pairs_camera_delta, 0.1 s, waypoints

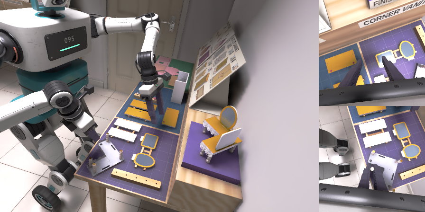R -251 119 719, 10 58 81, 77 47 -43, 11. L -6 47 833, 17 87 47, -42 49 -76, 67. Base. Camera 1441, 15 -80 -59

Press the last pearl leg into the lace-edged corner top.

R: position x=+8 y=-3 z=+23 rotation rx=+0.0 ry=+0.4 rz=-0.2 grip=-11 | L: position x=+0 y=+0 z=+0 | base forward=+0 left=+0 turn_left=+0.0
